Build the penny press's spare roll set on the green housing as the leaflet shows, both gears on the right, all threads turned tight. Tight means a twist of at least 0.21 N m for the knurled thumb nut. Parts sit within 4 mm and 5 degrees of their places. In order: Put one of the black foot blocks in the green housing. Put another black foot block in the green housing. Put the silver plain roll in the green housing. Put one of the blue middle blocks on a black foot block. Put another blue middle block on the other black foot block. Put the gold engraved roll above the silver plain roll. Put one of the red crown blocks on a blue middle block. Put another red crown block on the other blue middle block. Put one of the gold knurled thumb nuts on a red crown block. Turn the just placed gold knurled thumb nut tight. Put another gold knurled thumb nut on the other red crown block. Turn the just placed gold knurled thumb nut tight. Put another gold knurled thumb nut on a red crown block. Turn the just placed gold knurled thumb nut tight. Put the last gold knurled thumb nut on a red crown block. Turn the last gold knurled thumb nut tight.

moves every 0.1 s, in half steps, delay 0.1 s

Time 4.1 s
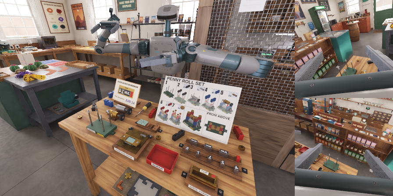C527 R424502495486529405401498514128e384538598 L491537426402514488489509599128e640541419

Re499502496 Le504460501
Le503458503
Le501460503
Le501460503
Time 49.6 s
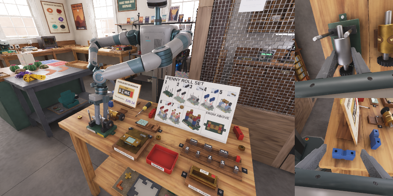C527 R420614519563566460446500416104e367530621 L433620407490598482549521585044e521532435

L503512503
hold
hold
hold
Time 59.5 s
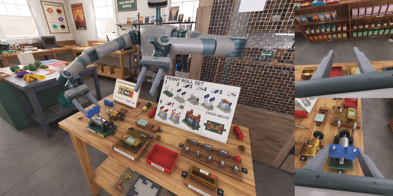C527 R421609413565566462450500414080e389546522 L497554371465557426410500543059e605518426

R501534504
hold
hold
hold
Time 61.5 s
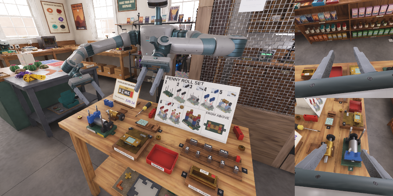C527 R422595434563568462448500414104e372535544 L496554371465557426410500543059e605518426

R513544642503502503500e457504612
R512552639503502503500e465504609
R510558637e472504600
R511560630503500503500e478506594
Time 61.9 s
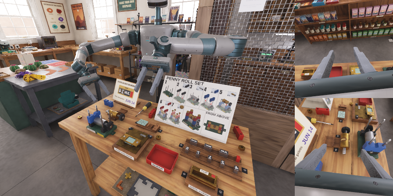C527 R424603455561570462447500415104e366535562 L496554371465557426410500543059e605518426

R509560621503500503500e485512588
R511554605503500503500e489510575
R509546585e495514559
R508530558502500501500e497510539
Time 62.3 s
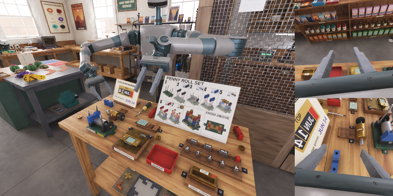C527 R425612472559571462447500416104e364537576 L496554371465557426410500543059e605518426

R505518534502500501500e499508521
R501506515e501504504
Re501502498
hold
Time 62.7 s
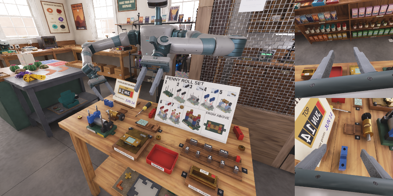C527 R426614476559572463446500416104e363537579 L496554371465557426410500543059e605518426

hold
R503512497500500500460
R507528492500500500460
R512546489500500500463
R515552488
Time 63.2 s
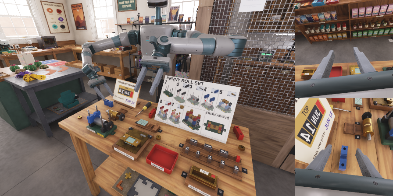C527 R426617476559572463447500415052e364539577 L496554371465557426410500543059e605518426

R514548490
R513540494
R508524496499500502500
R504512499
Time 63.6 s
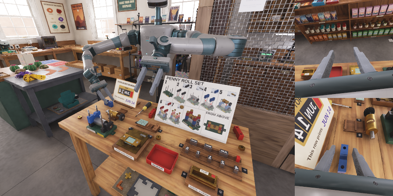C527 R428624474559572463447500415052e365543574 L496554371465557426410500543059e605518426

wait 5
R502498501
hold
hold
R502498501500500500460
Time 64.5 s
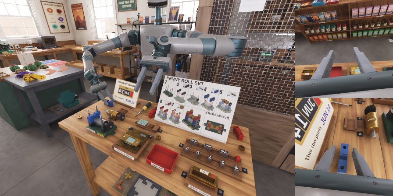C527 R428625473559572463447500415052e365544574 L496554371465557426410500543059e605518426

R502498501500500500460
R502498501500500500463
hold
hold
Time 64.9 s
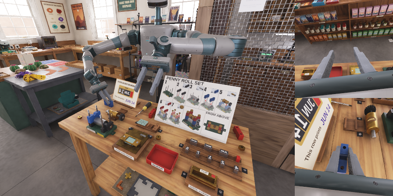C527 R428625473559572463447500415022e365544574 L496554371465557426410500543059e605518426

hold
R501482503
R501456503
R501420496500502500500e489456502
R501390490500506500500
R503378473500518500500
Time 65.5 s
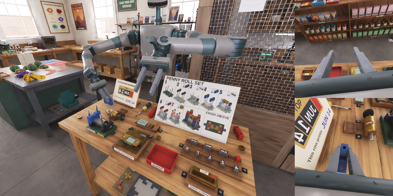C527 R428617473558572463446500416022e364539574 L496554371465557426410500543059e605518426

R507384449500534500500e489428482
R511398430500548500500e493422464
R513414418500554500500e500426445
R514426416500556500500e505432436
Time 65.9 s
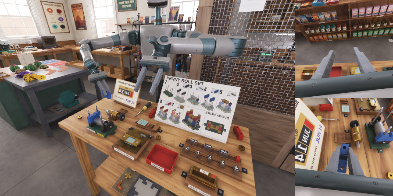C527 R429601463549572451429500429022e363527571 L496554371465557426410500543059e605518426

R515434419500554500500
R516436415498558499500
R515438408498562499500
R512440396498568499500
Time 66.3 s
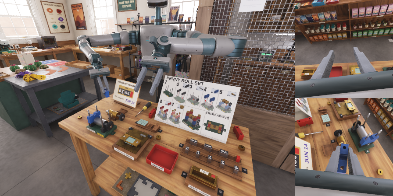C527 R431591450532573439412500453022e365522560 L496554371465557426410500543059e605518426

R513442380499574497500
R516448366498582499500e567526346
R517460358498586499500e592524322
R520472355498590499500e611522316
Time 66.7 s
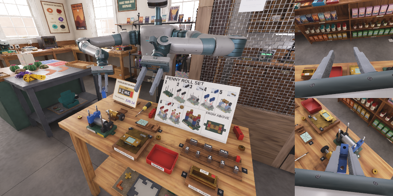C527 R433584430505573432400500492022e373526539 L496554371465557426410500543059e605518426

R521488359498588499500e632528319
R522502368498582499500e645526330
R520514386497570501500e639526357
R517520407497554501500e622522390
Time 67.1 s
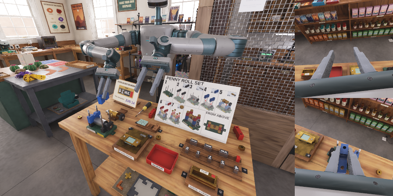C527 R436584408475572436407500536022e394529512 L497555371465557426410500543059e605518426

R514522427498534499500
R512520447500518500500
R506514470500508500500
R502508488
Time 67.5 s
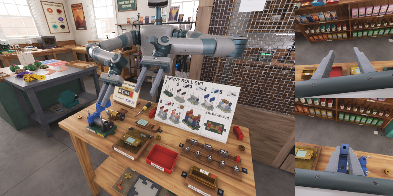C527 R439587397466572440413500550022e406532502 L497554371465557426410500543059e605518426

hold
hold
hold
hold
hold
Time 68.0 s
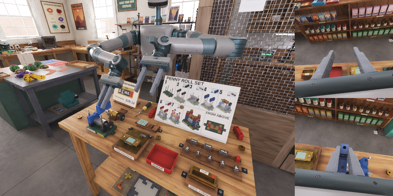C527 R439588396465572440413500550022e407532502 L497554371465557426410500543059e605518426

hold
R498496506
hold
hold
R498494506
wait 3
R499502504
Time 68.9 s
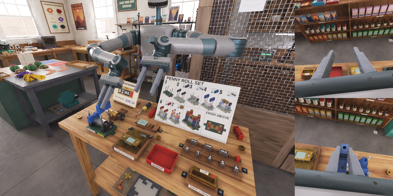C527 R438588397465572440413500550022e406532502 L497554371465557426410500543059e605518426

R497510503
R497522503501502498500
R499530502
R499544502
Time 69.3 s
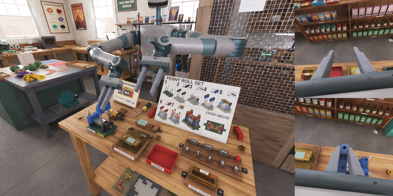C527 R438591396465572440414500550022e407534502 L497554371465557426410500543059e605518426

R501554504
R501546504
hold
hold
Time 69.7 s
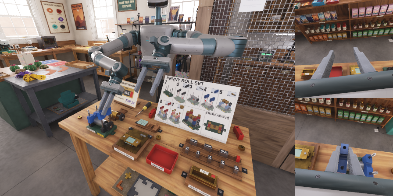C527 R438599396465572440414500551022e408539502 L497554371465557426410500543059e605518426

hold
hold
R501524504
R501552504
R501570504
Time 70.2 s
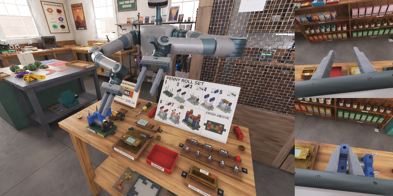C527 R438601396465572440414500551022e409541502 L497554371465557426410500543059e605518426

R501564504
R501548504
R501532504e511518499
R501518504e506508500
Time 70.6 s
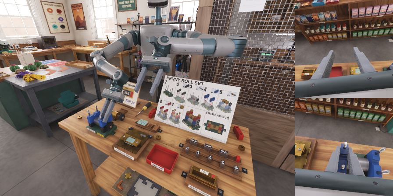C527 R438611396465572440414500551022e410547503 L497554371465557426410500543059e605518426

Re505502498
hold
hold
R499498504500500500500
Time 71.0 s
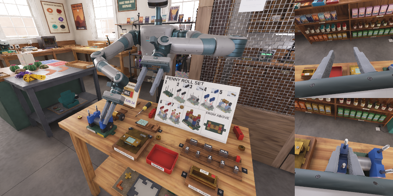C527 R438613396465572440414500550022e411547503 L497554371465557426410500543059e605518426

hold
hold
R499500504500500500530
hold
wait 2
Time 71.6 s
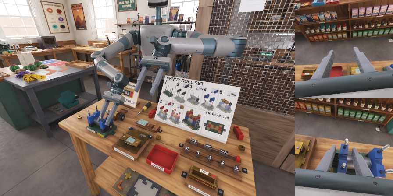C527 R438613396465572440414500550052e411547503 L497554371465557426410500543059e605518426

R499494504
R499470504
R499440504 L496498507501502498500
R498406506e491474495 L480506523506512496500e492492497
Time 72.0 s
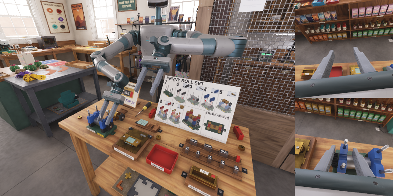C527 R438610396465572440414500551052e410545503 L497554371465557426410500543059e605518426

R494388511e475438500 L459516545513526492500e488488498
R480384529498500499500e458432511 L435530573519542487500e481484494
R460390550496500501500e438428527 L419540595525554481500
R441406575495500502500 L408550608529562476500
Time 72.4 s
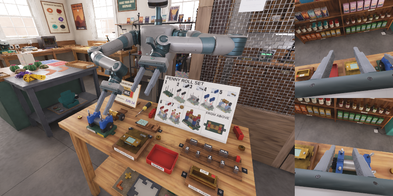C527 R436593399465571439414500551052e404536505 L489559379456565438419501558059e603516426

R426416593492500504500 L406554614528566474500
R416424604492500506500 L406560616527570471500
R415428608492500506500e404466596 L411568613524570468500
R414430610492500506500e408462602 L416576611522570465500
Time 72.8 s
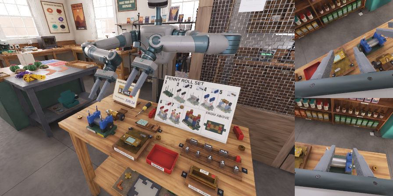C527 R424581414463568436414501550052e389530517 L474568397450580466445501584059e593514423

R414428610492500506500 L421584606519570464500
R413430612492502506500 L428590600515570463500
R413430612492502506500 L434596596511570461500
R414428610492500506500e430466626 L437600591505570460500
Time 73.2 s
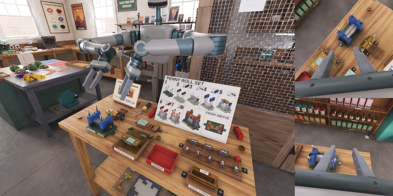C527 R411570431461564433414501550052e375524535 L462582412460591491480500598059e574516421

R414430610492500506500e437462630 L441602588503570461500
R417432607492500504500 L442602584498570461500
R424436599492500504500 L446604579495568460500
R438448582494500504500 L448598571491566463500
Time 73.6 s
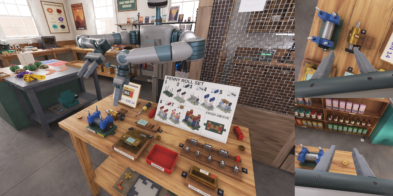C527 R397560447460560430414501550052e366519556 L453599425480598504518500598059e551521423

R453458562 L453592564488560466500e354530545
R473474537 L464576551488550473500e380524543
L474558538490538480500
R500494506 L487534521493524489500
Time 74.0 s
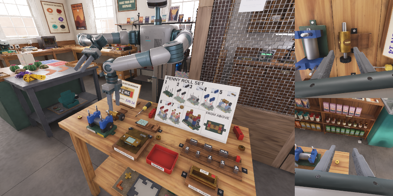C527 R391555455459558429413500550052e363517566 L446611434496600502544500590059e534524428

L494516511
hold
hold
hold
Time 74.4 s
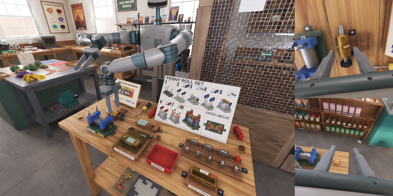C527 R391555455459558429413500550052e363516567 L445614435500600500551500586059e528526431

hold
hold
R504498499
L503500499
R507498498
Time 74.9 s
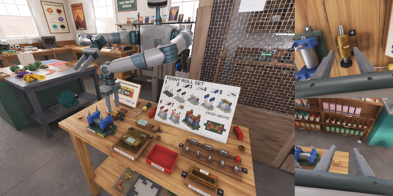C527 R391555455459558429413500550052e363516567 L444614435500600500551500586059e528526431

hold
hold
hold
L504514501
L506532502501498498500
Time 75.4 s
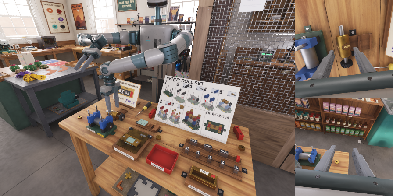C527 R391555455459558429413500550052e363517566 L444615435500600500550500586059e528526431

L506550502
L506558502
L504554501
L503544503
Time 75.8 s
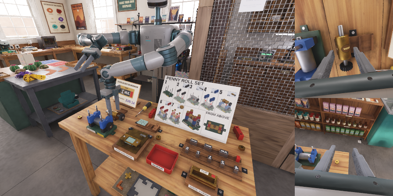C527 R391555455459558429413500550052e363517566 L445622435501600500550499587059e526531432

L501526503
L502512501
hold
hold
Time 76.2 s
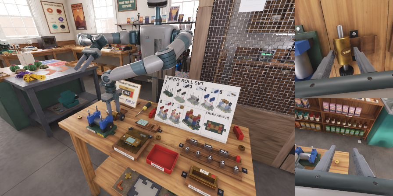C527 R391555455459558429413500550052e363517566 L445627435501600500550499587059e526533433

hold
L504498501500500500460
L504498501500500500460
L504498501500500500460
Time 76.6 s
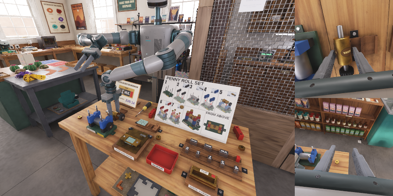C527 R391555455459558429413500550052e363517566 L445627435500600500550500587044e526533433

L504498501500500500490
L504498501500500500490
L504498501500500500490
L504494501
L504472501
L504442501
L501404498
L495372490
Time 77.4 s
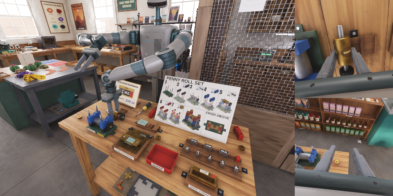C527 R391555454459558429413500550052e363517566 L445624435501600500550499587044e527530432

L489352477
L484350461
L474360438
L468378421
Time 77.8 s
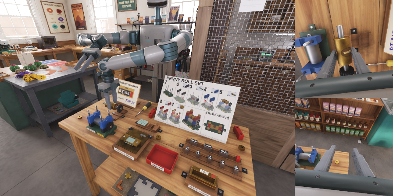C527 R391555455459558429413500550052e363516566 L443603431501600500550499587044e526519431

L458414401
L453450389
L459498397
L467534417497502501500
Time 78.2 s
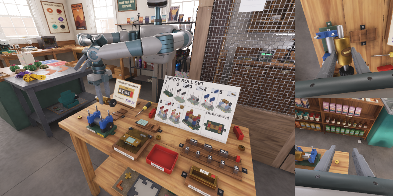C527 R391555455459558429414500550052e363516566 L436591416501600501550499587044e517515436

L482556447
L494556473
L503538491
L504518499
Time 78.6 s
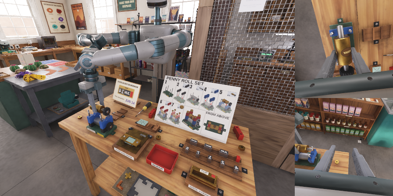C527 R391555455459558429413500550052e363516566 L432600407501600501551499586044e511522440

hold
R503496503
hold
hold
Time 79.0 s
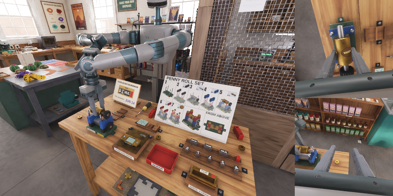C527 R391555455459558429413500550052e363516566 L432602407500600500551500586044e510523441

hold
hold
L507488504
L509488505
hold
